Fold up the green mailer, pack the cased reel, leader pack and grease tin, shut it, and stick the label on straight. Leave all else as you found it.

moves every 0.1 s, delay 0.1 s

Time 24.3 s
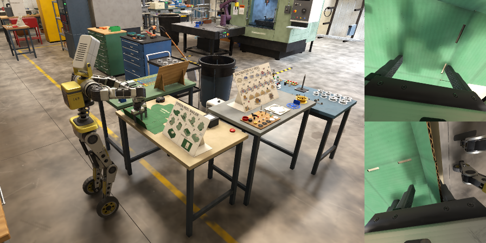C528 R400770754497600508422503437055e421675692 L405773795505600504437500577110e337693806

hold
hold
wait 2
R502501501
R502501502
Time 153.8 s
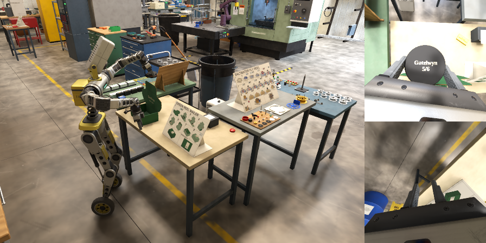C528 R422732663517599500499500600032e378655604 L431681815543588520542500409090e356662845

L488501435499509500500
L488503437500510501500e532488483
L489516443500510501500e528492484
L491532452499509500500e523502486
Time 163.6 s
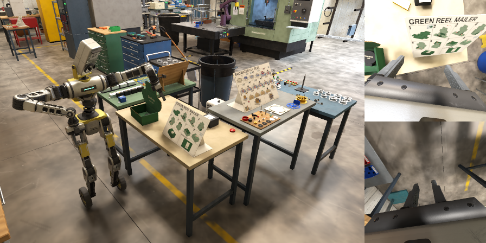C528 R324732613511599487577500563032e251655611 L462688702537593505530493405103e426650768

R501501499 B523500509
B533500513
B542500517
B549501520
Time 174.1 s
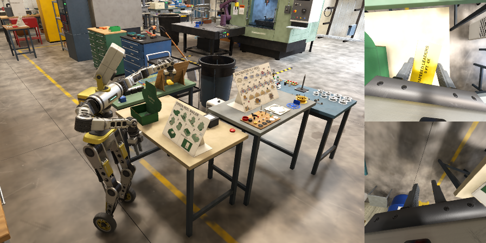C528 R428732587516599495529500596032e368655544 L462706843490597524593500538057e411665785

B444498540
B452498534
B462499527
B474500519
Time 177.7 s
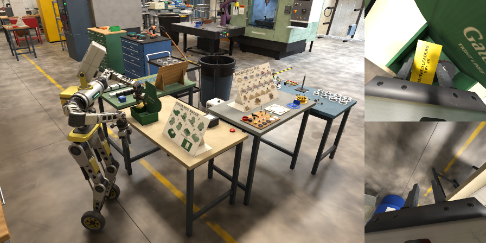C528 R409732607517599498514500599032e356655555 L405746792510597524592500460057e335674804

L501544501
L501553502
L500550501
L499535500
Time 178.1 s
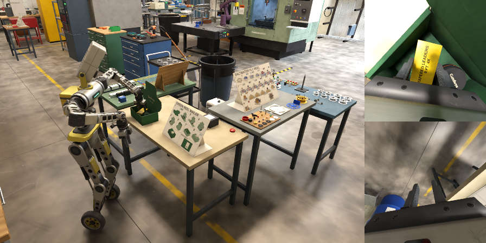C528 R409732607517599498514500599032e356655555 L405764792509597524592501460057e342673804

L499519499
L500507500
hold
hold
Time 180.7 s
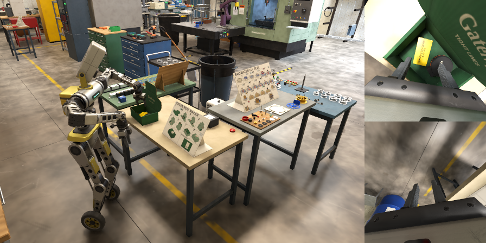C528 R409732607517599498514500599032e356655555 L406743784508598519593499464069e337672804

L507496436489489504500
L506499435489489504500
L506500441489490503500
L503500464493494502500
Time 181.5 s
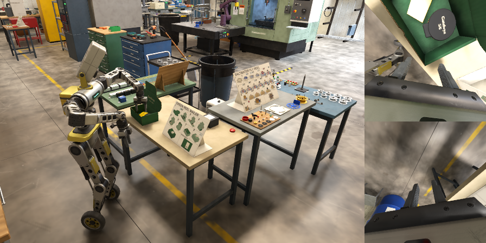C528 R409732607517599498514500599032e356655555 L410741751500600500598500483069e360671801

hold
B501500499
B502500495
B504500487
B506500477
R500500499 L501500499 B508500467
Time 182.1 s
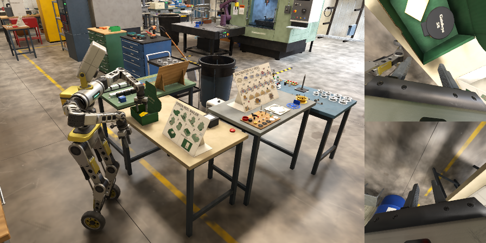C528 R409732605517599497516500599032e355655554 L412741750500600500598500481069e363671800

B511499458
B513499450
B515499443
R499500500 B516499437
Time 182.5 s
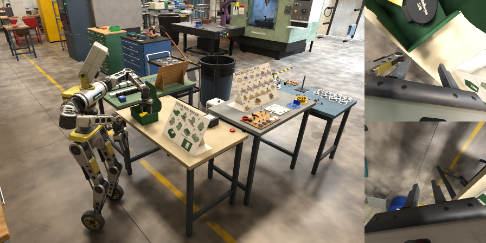C528 R404732594517599495528500596032e345655550 L425741737500600500595500470069e382671793

R499500500 B518499431
L500500499 B519499426
B520499422
B521498419
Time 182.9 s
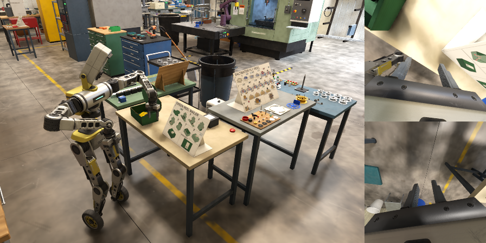C528 R393732577515599492546500589032e326655545 L442741713500600500587500451069e411671776

B521498417
L500499499 B521498416
B521499417
B521499419
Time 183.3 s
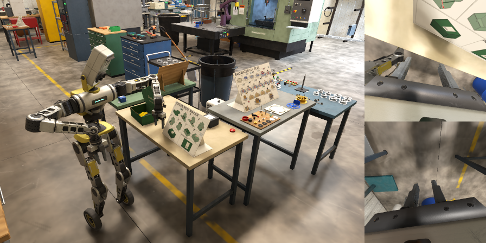C528 R375732559513599489566500575032e302655545 L456741679500600500573500431069e442671748

B521499422
B520498425
B518499430
L500500501 B516499436
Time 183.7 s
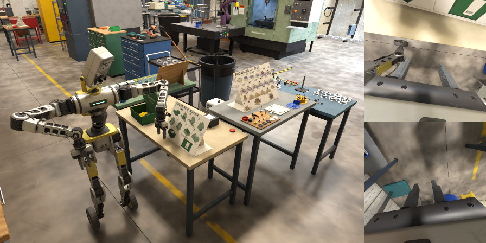C528 R354732547510599486582500557032e281655550 L461741644500600500555500416069e463670715

B515499442
B513499449
B511500457
B509500466
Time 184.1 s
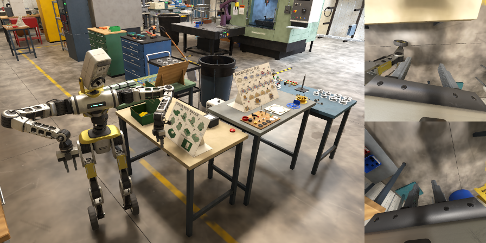C528 R337732541507599485591500542032e265655557 L459741618500600500539500408069e474670687

B507500476
R501500500 L500500501 B504500485
hold
R501500500 B502500500
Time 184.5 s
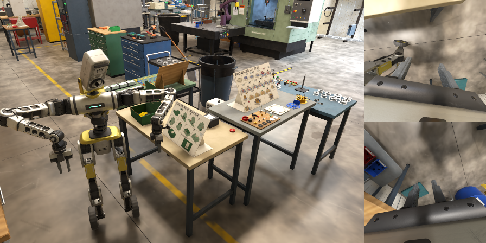C528 R330732539506599484594500535032e259655561 L457741607500600500532500405069e477671674

L501500501 B506500505
B511500508
B515500511
B519500514
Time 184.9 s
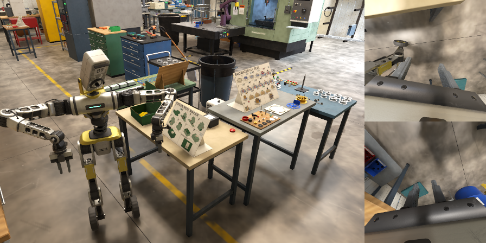C528 R332732537506599484593500536032e261655558 L459741606500600500533500405069e478671674

B524500517
B528501520
B532501523
R501500500 B536501526
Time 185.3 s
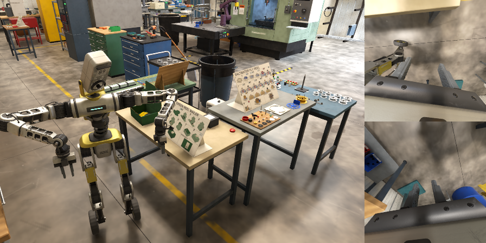C528 R341732527507599484592500540032e269655545 L464741603500600500537500407069e480671671

B540501529
B544501532
B547501534
B550502537
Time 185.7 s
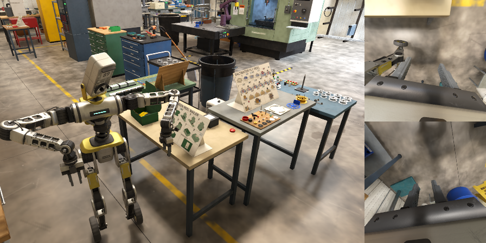C528 R358732512508599485588500548032e285655523 L475741597500600500545500411069e484671667

B554502539
B557502541
L500501500 B560502543
L500500501500499500500 B562503546
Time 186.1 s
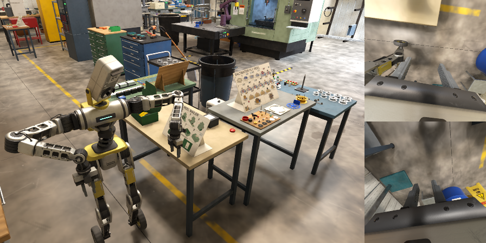C528 R383732493510599486582500557032e309655496 L489741591500600500555500416069e491671662

B565503548
B567503549
R501500500 B570503550
B571503552
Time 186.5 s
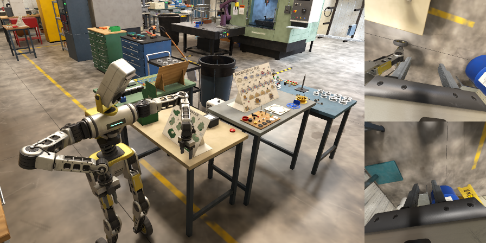C528 R416732474512599488573500568032e343655467 L507741587500600500567500426069e499671657

B573504553
B574504554
B575504555
B576504556
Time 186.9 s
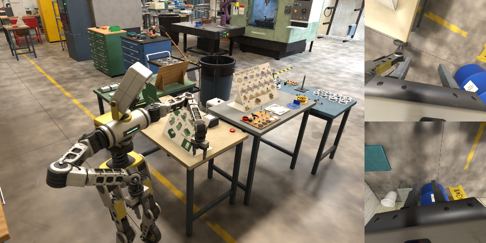C528 R456732459514599490561500579032e385655440 L528741584500600500578500437069e509671652

B577504556
B577504556
B577504556
B577504556
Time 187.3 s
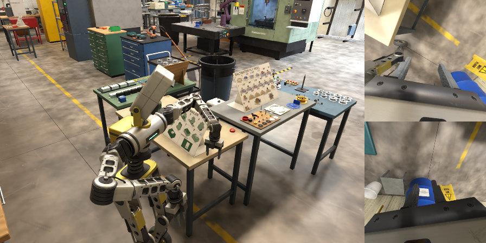C528 R501732450515599492547500588032e434655419 L551741585500600500587500451069e521671649

B576504556
B576504555
B575503554
B574503554
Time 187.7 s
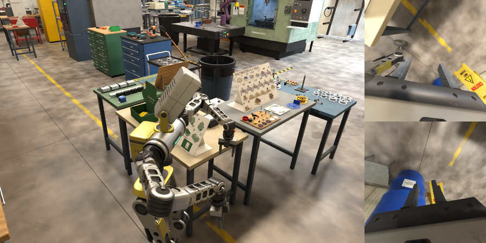C528 R546732448516599495532500595032e485655407 L573741590500600500594500466069e533671648

B572503553
B571504552
B569504550
B567503548
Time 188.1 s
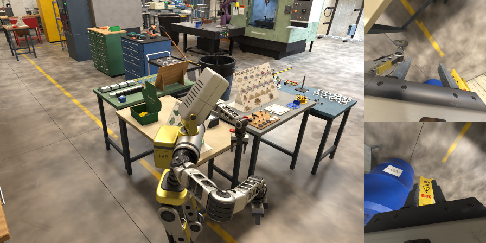C528 R588732454517599497517500599032e535655403 L593741598500600500598500481069e544671649

B564502547
B561502545
B559503543
B556502541
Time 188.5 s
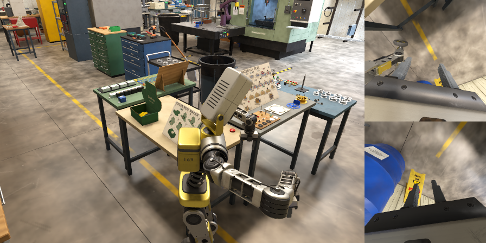C528 R625732464517599500503500600032e579655407 L609741608500600500600500495069e553671651

B553502539
B549502536
B546502533
L500500500 B543501531
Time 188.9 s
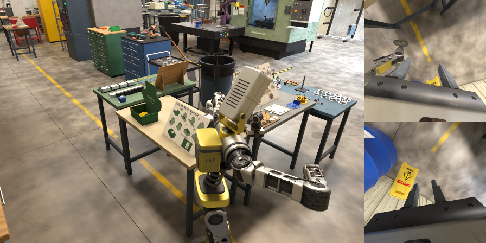C528 R654732477517599502491500600032e615655414 L622741618500600500600500507069e561671654

B539500528
B535500526
B531501523
B527501519
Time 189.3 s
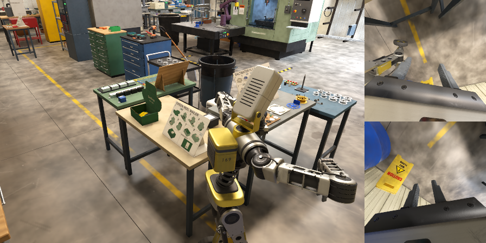C528 R675732488517599503483500598032e641655422 L630741625500600500599500515069e567671657

B522500516
R499500498 L500500499 B518500513
L500500499 B514500510
B509500507
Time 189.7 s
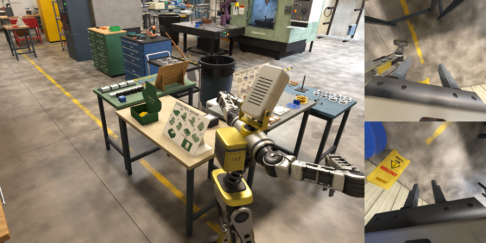C528 R686732495516599504478500597032e656655428 L635741630500600500598500520069e570671659

B505500504
hold
hold
hold
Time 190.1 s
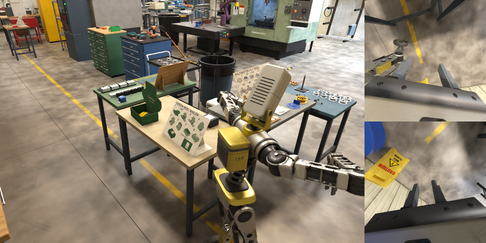C528 R689732497517599504476500597032e660655430 L636741632500600500598500522069e571671659

L492504525500500500512
L484509549
L480511561
L481510560
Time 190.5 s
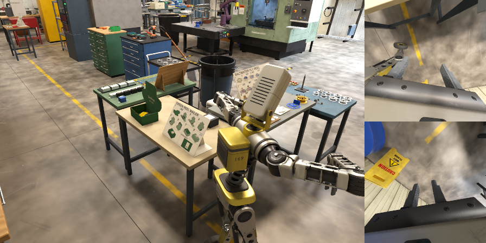C528 R689732497517599504476500597032e660655430 L632743645500600500598500522081e565671658

L481510559
L481510559
L480511560
L481511560500499500500
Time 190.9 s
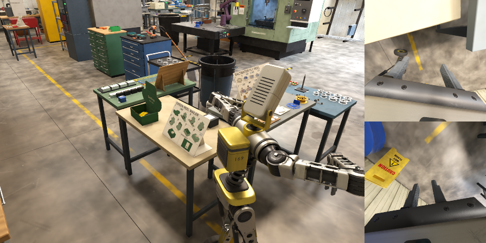C528 R689732497517599504476500597032e660655430 L623748670500600500598500522081e556671656

L481510560
L481510559
L481510559
L482510558
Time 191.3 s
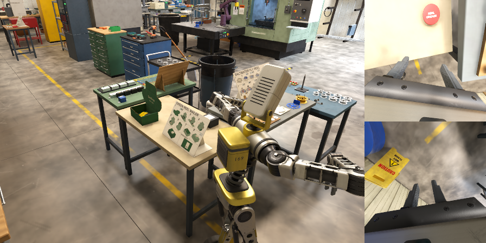C528 R689732497517599504476500597032e660655430 L614752695500600499597500523081e558671657

L484509551
L486508542
L488507537e537507503
L493504525e529507500
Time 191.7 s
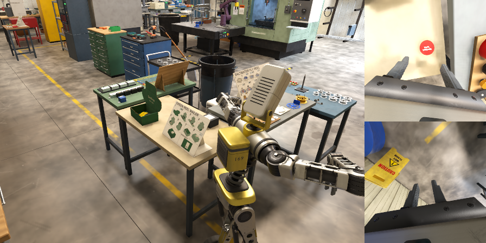C528 R689732497517599504476500597032e660655430 L607756715500600499597500523081e570673659

L499499512
hold
hold
hold
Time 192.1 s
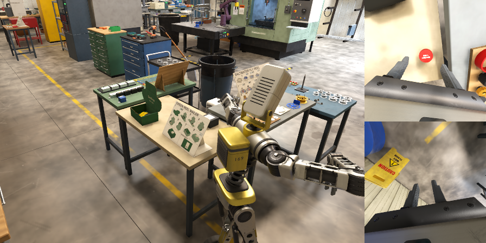C528 R689732497517599504476500597032e660655430 L606756720500600499597500522081e578675659

L500523500
L500544500
L500543499
L500527500
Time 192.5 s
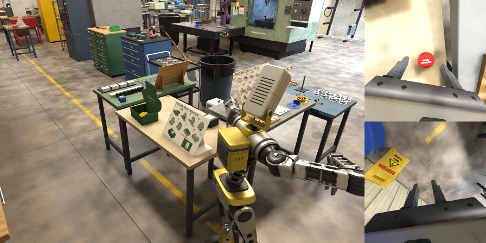C528 R689732497517599504476500597032e660655430 L606768720500600499597500522081e583681659

L499512500
hold
hold
hold
hold
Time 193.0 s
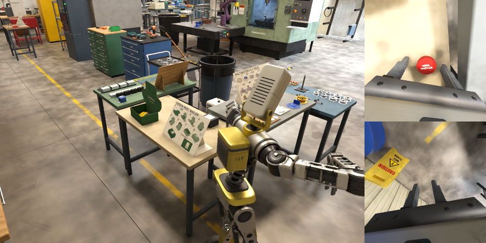C528 R689732497517599504476500597032e660655430 L606773720500600500597500522081e588689656

hold
hold
L499500500
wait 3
L500500500500500500462
hold
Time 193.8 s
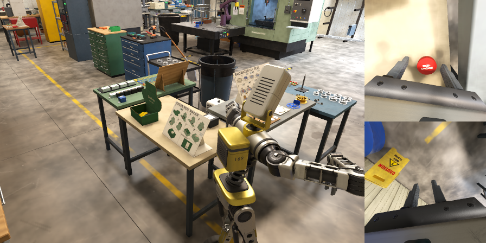C528 R689732497517599504476500597032e660655430 L606773720500600500597500522081e588689657

hold
hold
hold
L500500500500500500495
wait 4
L501491500
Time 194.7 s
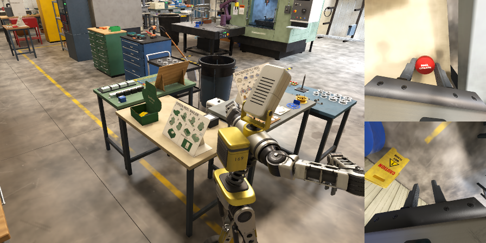C528 R689732497517599504476500597032e660655430 L606773720500600500597500522047e588689657

L501477497
L501465496
L503462492
L509468479500501500500
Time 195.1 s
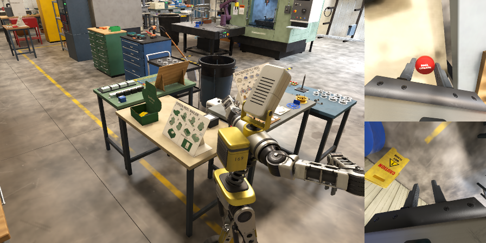C528 R689732497517599504476500597032e660655430 L606762719500600500597500522047e580679659

L516474467500502500500
L521479457500503500500
L524485447499503500500
L527490441499503500500
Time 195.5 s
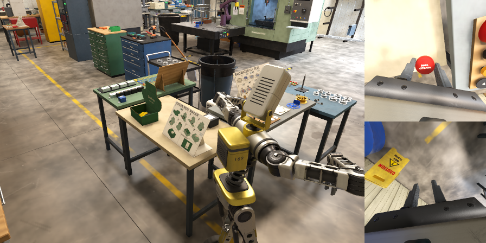C528 R689732497517599504476500597032e660655430 L613752704500600501598500520047e565672658

L528492439499503500500
L528492438499503500500
L528492438499504500500
L528492439499504500500
